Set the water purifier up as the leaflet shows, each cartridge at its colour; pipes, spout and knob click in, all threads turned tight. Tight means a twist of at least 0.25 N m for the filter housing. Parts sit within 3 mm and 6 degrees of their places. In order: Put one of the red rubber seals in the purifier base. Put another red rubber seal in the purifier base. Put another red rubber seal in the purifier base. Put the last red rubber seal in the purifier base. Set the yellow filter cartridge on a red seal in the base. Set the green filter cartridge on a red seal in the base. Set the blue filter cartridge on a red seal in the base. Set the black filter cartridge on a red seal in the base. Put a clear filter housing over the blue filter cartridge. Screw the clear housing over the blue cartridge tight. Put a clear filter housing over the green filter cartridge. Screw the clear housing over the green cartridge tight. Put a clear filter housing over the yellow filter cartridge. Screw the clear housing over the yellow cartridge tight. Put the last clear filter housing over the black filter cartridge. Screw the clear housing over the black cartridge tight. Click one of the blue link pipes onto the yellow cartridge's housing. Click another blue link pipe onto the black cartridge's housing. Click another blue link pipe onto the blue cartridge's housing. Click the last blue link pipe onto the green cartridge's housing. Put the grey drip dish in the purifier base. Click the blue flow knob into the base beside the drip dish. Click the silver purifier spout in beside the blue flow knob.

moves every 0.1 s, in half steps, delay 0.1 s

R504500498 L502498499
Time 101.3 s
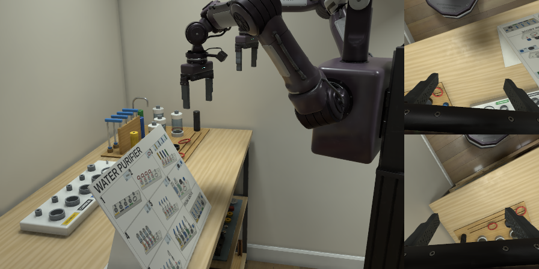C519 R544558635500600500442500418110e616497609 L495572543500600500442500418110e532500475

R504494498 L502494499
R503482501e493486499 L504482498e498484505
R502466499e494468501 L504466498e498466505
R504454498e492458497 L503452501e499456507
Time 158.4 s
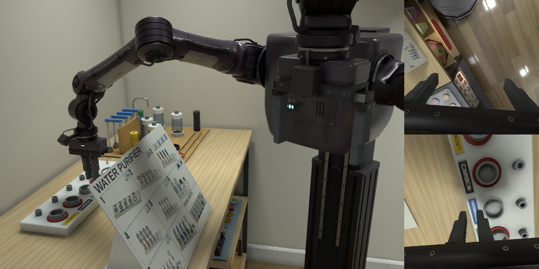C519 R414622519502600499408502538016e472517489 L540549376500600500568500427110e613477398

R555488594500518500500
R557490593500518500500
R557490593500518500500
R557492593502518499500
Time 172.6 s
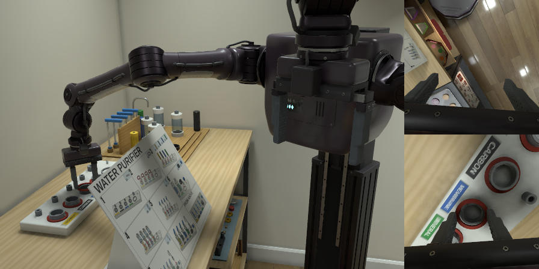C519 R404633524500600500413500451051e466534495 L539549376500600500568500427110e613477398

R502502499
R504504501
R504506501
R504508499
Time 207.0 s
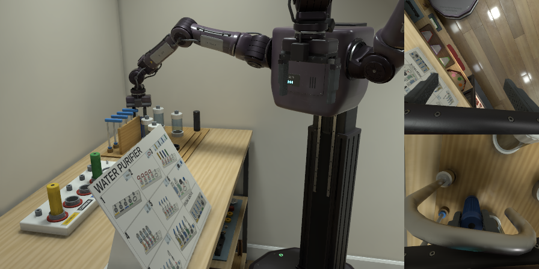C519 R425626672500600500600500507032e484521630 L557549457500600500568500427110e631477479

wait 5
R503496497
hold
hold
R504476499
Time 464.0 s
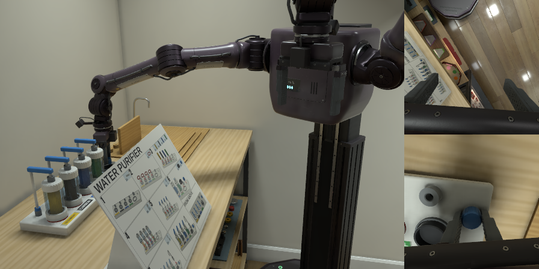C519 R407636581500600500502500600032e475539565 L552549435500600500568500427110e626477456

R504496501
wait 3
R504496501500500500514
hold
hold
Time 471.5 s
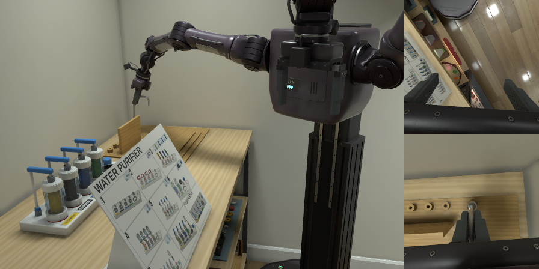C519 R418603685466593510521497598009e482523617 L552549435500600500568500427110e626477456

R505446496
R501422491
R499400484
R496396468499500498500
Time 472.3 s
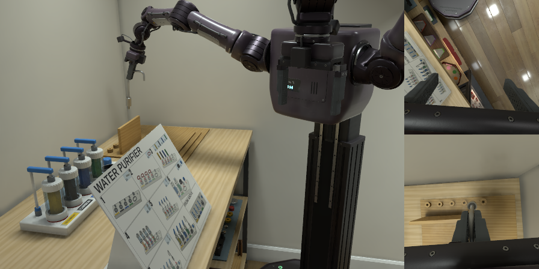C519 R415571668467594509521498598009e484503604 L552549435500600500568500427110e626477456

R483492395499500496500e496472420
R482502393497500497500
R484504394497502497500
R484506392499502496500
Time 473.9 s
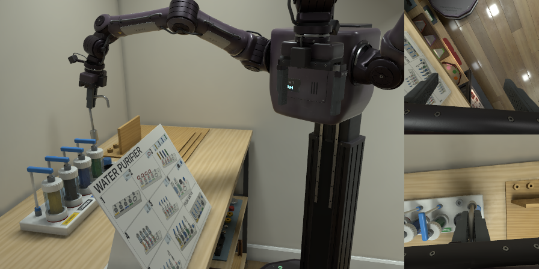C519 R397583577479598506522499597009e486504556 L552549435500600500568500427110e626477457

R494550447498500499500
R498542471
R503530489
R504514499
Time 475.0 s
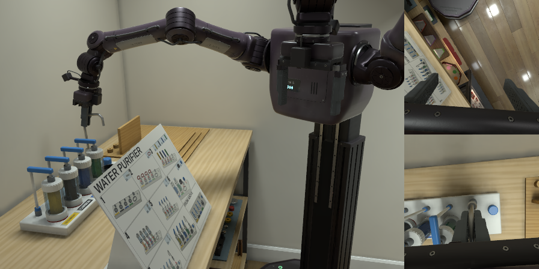C519 R395595567480598505523500597009e484512553 L552549435500600500568500427110e626477457

hold
hold
R504498499501500502500
R508502498501500504500
R510504499502500506500
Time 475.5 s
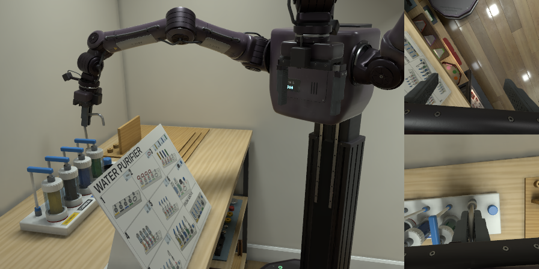C519 R396595567479598505523500597009e485512551 L552549435500600500568500427110e626477457

R506506500
R504508501
R502510501
R502510501
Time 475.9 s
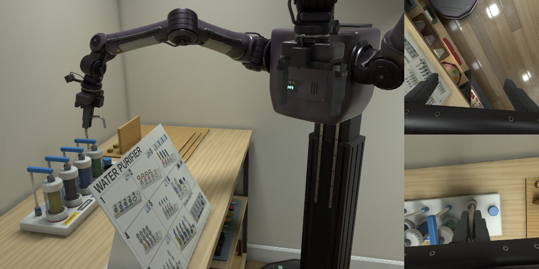C519 R396597567477597506523500597009e486512549 L552549435500600500568500427110e626477457

R504508501
R504508501
R504508499
R504506499
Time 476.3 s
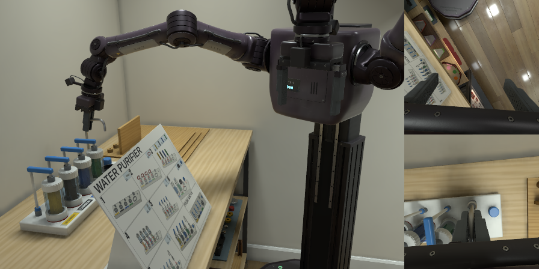C519 R396600567477597505523500597009e485514549 L552549435500600500568500427110e626477457

R504506499
R504508501
R504510501
R504512501
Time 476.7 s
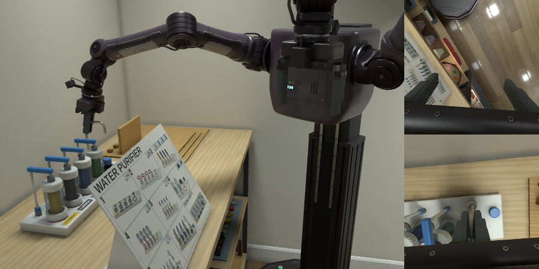C519 R396601567476597506522500597009e485515549 L552549435500600500568500427110e626477456

R502518501
R502520501
hold
R496500501
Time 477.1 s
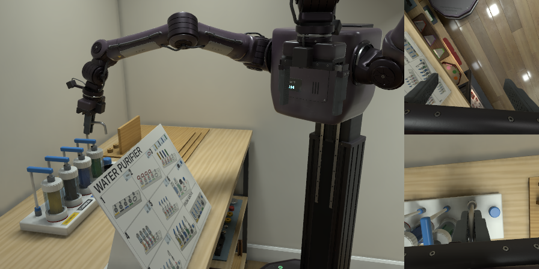C519 R397602567476597506523500597009e485515548 L553549435500600500568500427110e626477456

hold
hold
hold
hold
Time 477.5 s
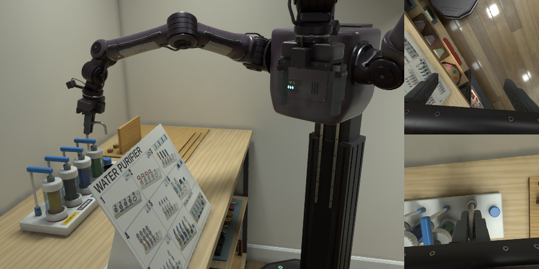C519 R397602567476597506523500597009e485515548 L552549435500600500568500427110e626477456

hold
R498498501
R498496501
R496494501
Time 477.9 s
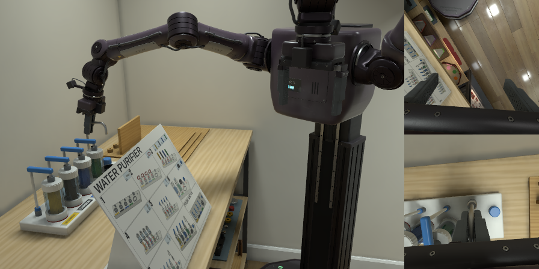C519 R397602567476597506523500597009e485515548 L553549435500600500568500427110e626477456

hold
hold
R498494501
R502498501
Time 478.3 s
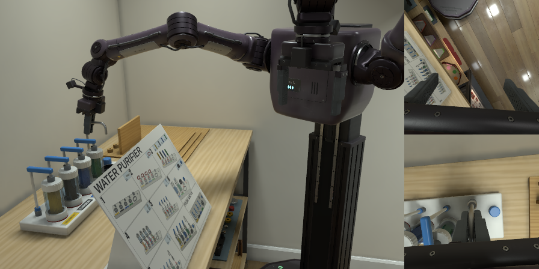C519 R397602567476597506523500597009e485515548 L552549435500600500568500427110e626477457

hold
hold
hold
R502498501
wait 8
R502498501500500500521
hold
hold
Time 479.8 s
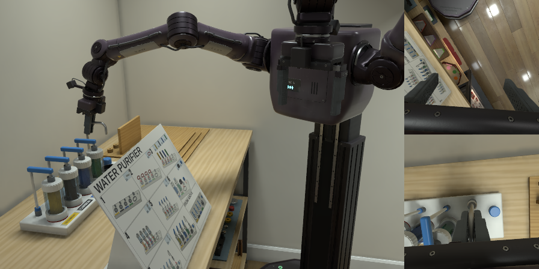C519 R397602567476597506523500597009e486515548 L552549435500600500568500427110e626477456

hold
hold
hold
R504488499
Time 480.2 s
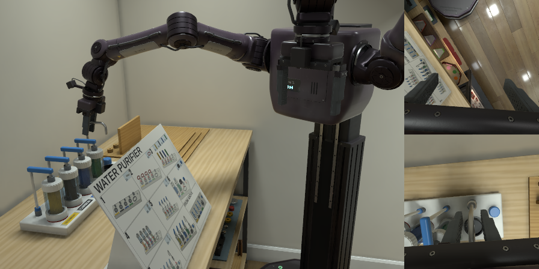C519 R397602567476597506523500597030e486515548 L552549435500600500568500427110e626477456

R500466500
R500444500
R506430500
R518428497
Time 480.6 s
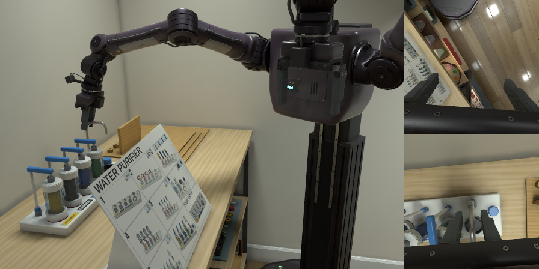C519 R397594567476597506523500597030e487510549 L552549435500600500568500427110e626477457

R535436491
R541452492
R535468491
R524484495
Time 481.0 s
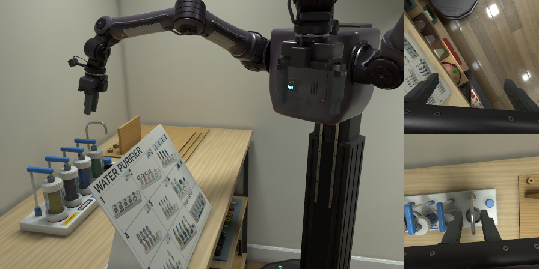C519 R403581565476597505523500597030e494503545 L552549435500600500568500427110e626477457

R510494499
hold
hold
hold
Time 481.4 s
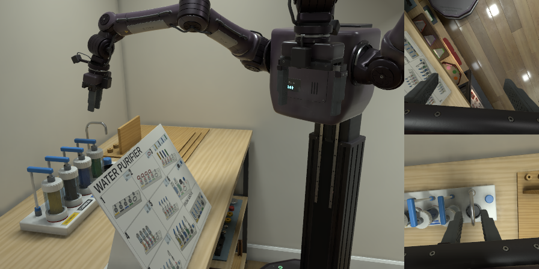C519 R405580565476597506523500597030e495502544 L552549435500600500568500427110e626477456

R504498501
hold
hold
hold
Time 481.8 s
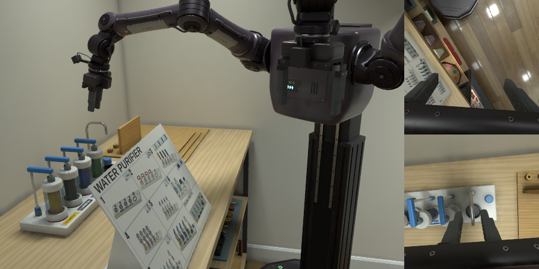C519 R405580565476597506523500597030e495502544 L552549435500600500568500427110e626477456

hold
hold
hold
hold
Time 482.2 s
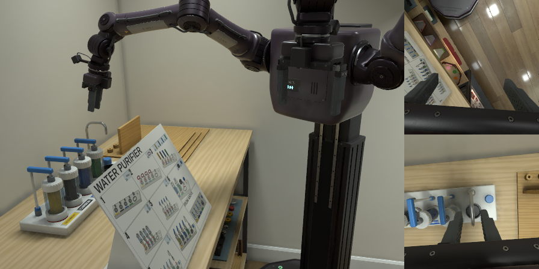C519 R405580565476597506523500597030e495502544 L552549435500600500568500427110e626477456

done
